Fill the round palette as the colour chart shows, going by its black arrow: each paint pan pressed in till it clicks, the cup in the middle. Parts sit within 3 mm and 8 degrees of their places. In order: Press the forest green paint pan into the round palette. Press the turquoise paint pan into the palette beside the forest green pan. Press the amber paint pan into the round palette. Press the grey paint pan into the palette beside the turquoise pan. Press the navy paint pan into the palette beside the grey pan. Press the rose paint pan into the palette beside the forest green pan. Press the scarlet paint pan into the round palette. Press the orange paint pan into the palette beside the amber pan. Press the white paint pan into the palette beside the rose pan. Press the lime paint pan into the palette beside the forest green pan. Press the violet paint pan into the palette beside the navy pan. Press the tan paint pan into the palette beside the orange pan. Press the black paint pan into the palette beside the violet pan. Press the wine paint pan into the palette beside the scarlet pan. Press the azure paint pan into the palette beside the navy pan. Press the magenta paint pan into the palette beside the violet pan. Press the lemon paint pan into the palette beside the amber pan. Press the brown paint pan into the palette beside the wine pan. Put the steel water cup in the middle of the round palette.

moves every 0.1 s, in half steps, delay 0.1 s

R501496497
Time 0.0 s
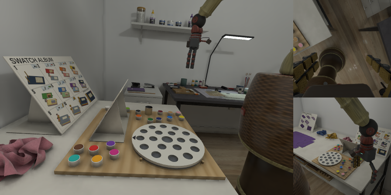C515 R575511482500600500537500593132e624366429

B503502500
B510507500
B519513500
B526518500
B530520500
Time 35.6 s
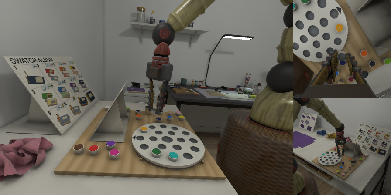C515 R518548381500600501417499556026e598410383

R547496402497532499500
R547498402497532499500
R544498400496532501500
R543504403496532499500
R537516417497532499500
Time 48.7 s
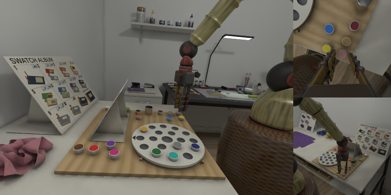C515 R550558421500600499455501589037e611408396

hold
R500508500
R500518500
R501522502
R503518501500500500480
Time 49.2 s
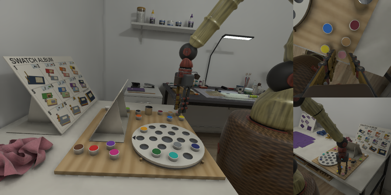C515 R550561421500600500454500589037e609409397

R503510501
R502502499
hold
hold
R503498501
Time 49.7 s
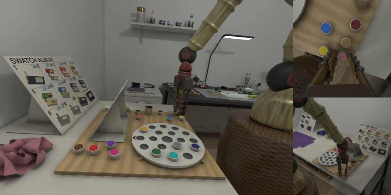C515 R550563421500600500454500589030e608410398

hold
R503496501
R503492501
R503478501
R501464497
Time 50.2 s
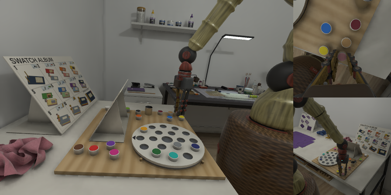C515 R550562421500600500454500589026e609409397

R495452479500498500500
R487450456500496500500
R474462431500494500500
R466480412498494501500
R463494405497494499500
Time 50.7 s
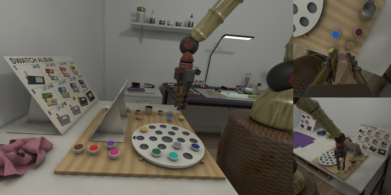C515 R546552410500600501452499588026e614406391

R462498403496494501500
R464498402496494501500
R465496404496494501500
R465498404
R464498402496496501500
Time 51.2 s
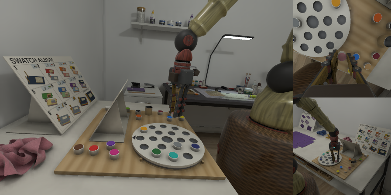C515 R536552384500600501447499585026e607407383

R464498402498494501500
R462498403498494501500
R462498403496494501500
R466500406496494501500
R470506417496494501500
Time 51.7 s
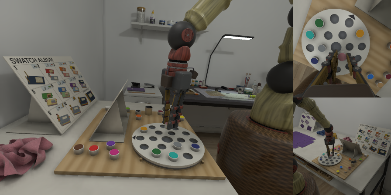C515 R526552358500600501443499582026e599410374

R475512433498494501500
R486516458498496501500
R494518483498496501500
R500512500
hold
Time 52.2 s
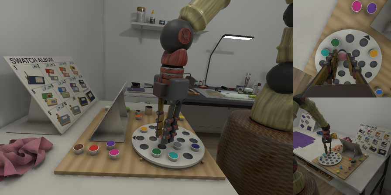C515 R521556346500600501440500580026e593414369

R503496501
hold
hold
hold
R503506501
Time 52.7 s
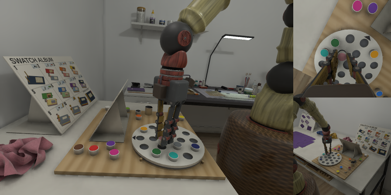C515 R521556346500600500440500580026e593414369

R503512501
R502514499
R502512499
R503514501
R503518501
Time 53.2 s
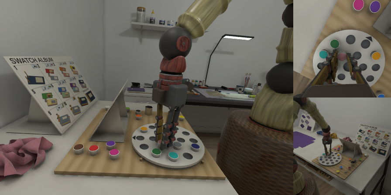C515 R521560346500600500440500580026e590416368

R503514501
R502514499
R502508499
R502500499
R503494501
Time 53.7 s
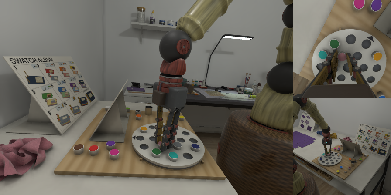C515 R521561346500600501440500580026e590416368

R503492501
hold
hold
R502494499498500501510
R502496499498500501508
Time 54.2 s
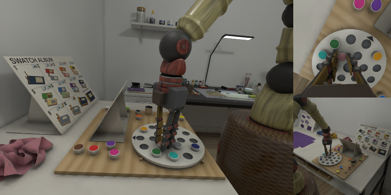C515 R521561346500600500440500580026e590416368

hold
R502496499500500500500
hold
hold
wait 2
R503480501
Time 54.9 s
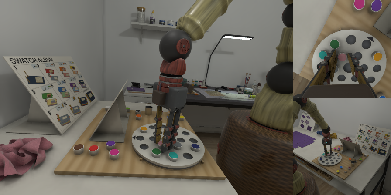C515 R521561345500600500440500580034e590416368

R498464501500502500503
R471460491500508500500
R442468480500514500500
R413482469500516500500
R400494462500516500503
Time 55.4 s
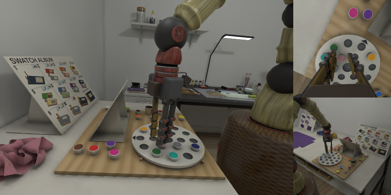C515 R512553342500600500446500584034e586417367

R396498462500516500500
R397496466499518503500
R397494472499518503500
R399496482499518503500
R411504505499516503500
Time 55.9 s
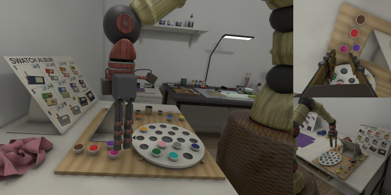C515 R484553333501600500460500591037e567431361

R431512526499516503500
R460516526499514503500
R482516517499510503500
R498510505
hold
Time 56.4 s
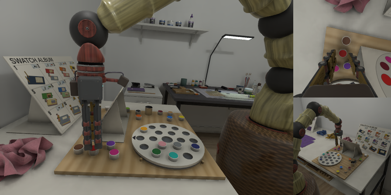C515 R470558337501600500471501596037e559438362

hold
hold
R503506503
R501516504
R501520504
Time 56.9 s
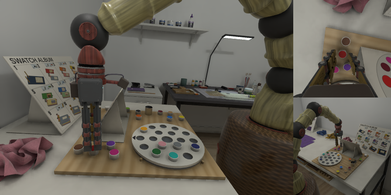C515 R470559337500600500471500596037e558439362

R501516502501500502480
R503508501
R504502501
hold
hold
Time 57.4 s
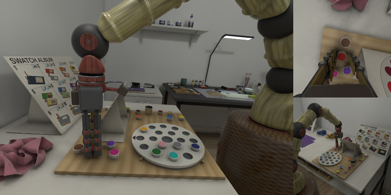C515 R470563337500600500471500596036e558440362

hold
hold
R503494501
R503490501
R503476501
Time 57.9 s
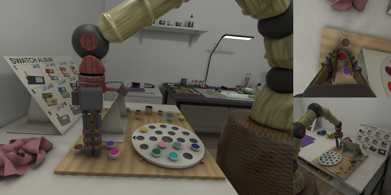C515 R470563337500600500471500596026e558440362

R506462500
R527450499
R552448497
R578460494
R597478492
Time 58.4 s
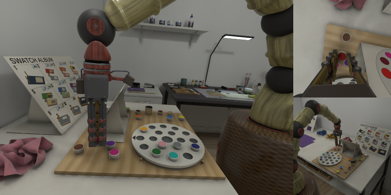C515 R477553337499600500471500596026e568429363

R606494495
R606496502
R601498524
R591496549
R573496572
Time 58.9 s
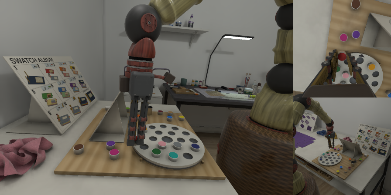C515 R504552339499600500471500596026e586417367

R558496588
R548498596
R545498599501500497500
R543496600
R542498598
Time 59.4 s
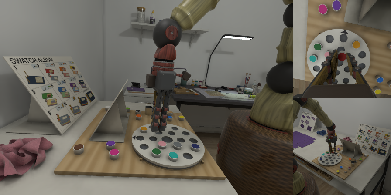C515 R518552363500600499471501596026e596412378

R539504588
R531510572
R517516543
R506520519
R502512506
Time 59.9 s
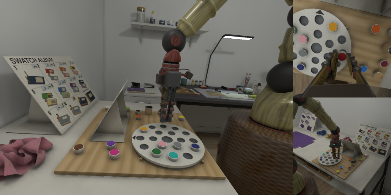C515 R525555380500600499471501596026e598411383

hold
hold
R503496501
hold
R504500499
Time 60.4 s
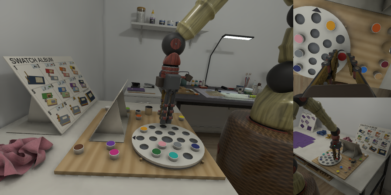C515 R525556381500600500471500596026e598411383

R505502496
R506506498
R504508501
R503508501
R501510502
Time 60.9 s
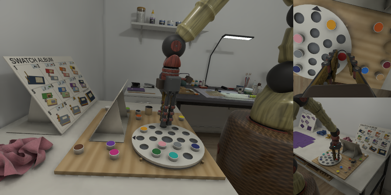C515 R526559380500600500471500596026e596412383

R501514502
R503518501
R504514501
R503514501
R503506501
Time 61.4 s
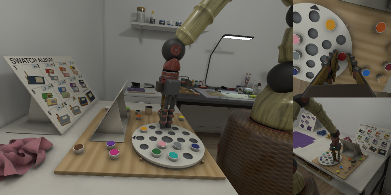C515 R526561380500600500471500596026e595413383

R503498501
R503494501
R503490501
Re493490498
hold
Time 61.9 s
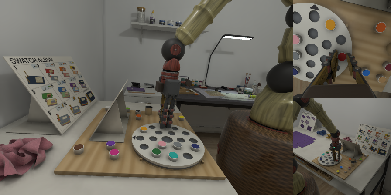C515 R526561380500600500471500596026e595413383

hold
hold
R503492501500500500510
R503494501500500500508
hold
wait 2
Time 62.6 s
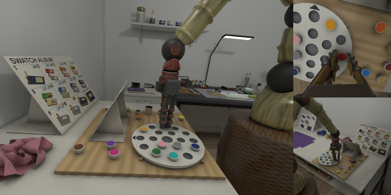C515 R526560380500600500471500596031e595412383

hold
hold
hold
hold
R504482501
R499466504500500500503
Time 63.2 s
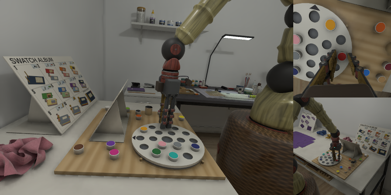C515 R526560380500600500471500596034e596412383

R482460517
R460470533
R442484547
R432492555
R429496558
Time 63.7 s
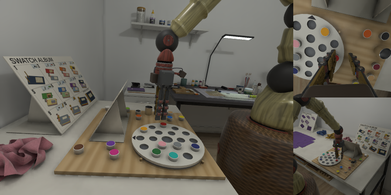C515 R516554388500600500471500596037e591413386

R433498557501500502500
R441506550
R452512540
R471516525
R489516512
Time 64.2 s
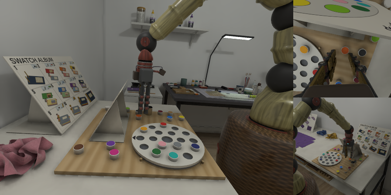C515 R500556400501600500471501596037e579420392

R499508504
R503500501
hold
hold
R504508499
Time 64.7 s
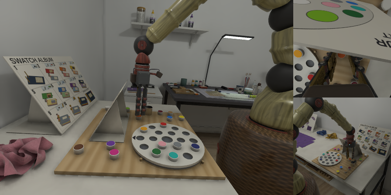C515 R499558401500600500471500596037e578420392

R504516499
R504520499
R502516499500500500480
R503510501
R503504501
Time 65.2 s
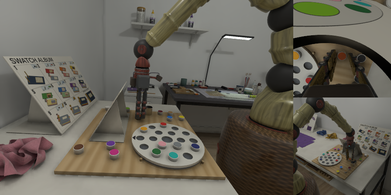C515 R499563401500600500471500596037e576423392

hold
hold
hold
hold
R503494501
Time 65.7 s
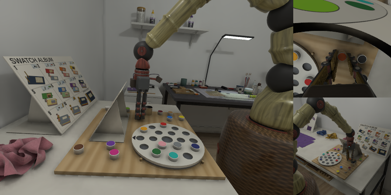C515 R499563401500600500471500596026e576423392

R503490501
R503476501
R504464499
R512454485
R521452469
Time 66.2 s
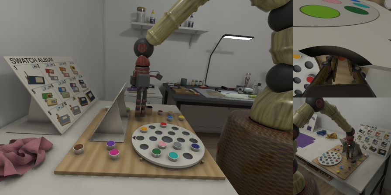C515 R499558400500600500471500596026e580419391

R534462450
R542478437
R546492429
R546498429
R542506439
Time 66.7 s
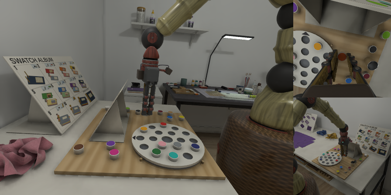C515 R509552385500600501471499596026e589414384

R534512450
R520516472
R509516490
R503508501
hold
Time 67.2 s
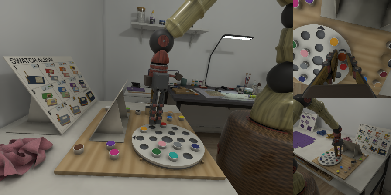C515 R514556376500600500471500596026e590414381

R503496501
hold
R503498501
R501504502
R501512502
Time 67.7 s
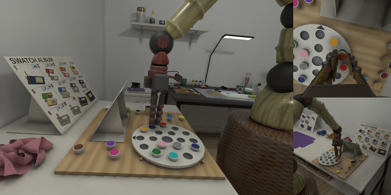C515 R514557376500600500471500596026e589414381

R501514502
R503512501
R503514501
R504516501
R503514501
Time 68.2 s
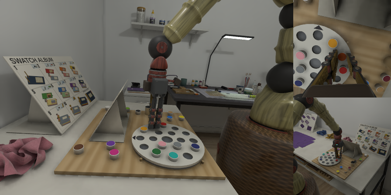C515 R514561376500600500471500596026e587416381

R503514501
R503506501
R503498501
R503494501
R503490501
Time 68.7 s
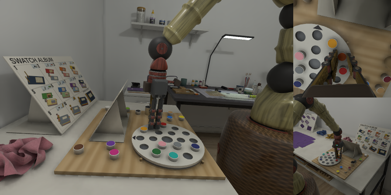C515 R514561376500600500471500596026e587416381

hold
hold
R503492501500500500510
R503494501500500500508
hold
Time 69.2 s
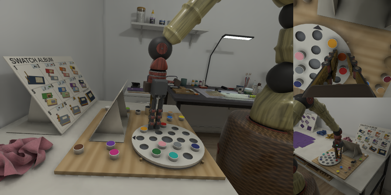C515 R514561376500600500471500596026e587416381

hold
R504498501
hold
hold
hold
